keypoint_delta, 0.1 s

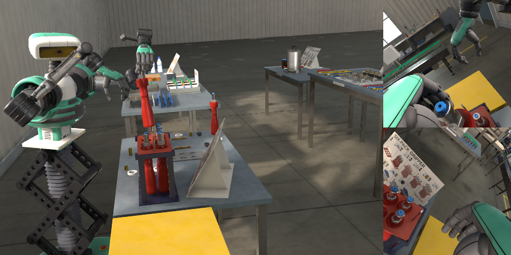R -321 308 1550, 0 100 -1, 100 0 7, 38, tips 15 20 125, 21 73 126, 4 73 126, -12 74 122, -28 76 109. L -248 241 1790, -8 96 -25, -15 24 96, 21, tips 13 -29 124, 21 -65 125, 4 -65 125, -13 -61 122, -28 -62 110. Base. Camera 799, -2 28 96, 100 5 0

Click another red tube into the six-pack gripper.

R500500500495500500504500501t500500500m500500500r500500500l500500500 L488490476527498493522505520t504476492i499513496m500507497r500500500l500500500 B500500500
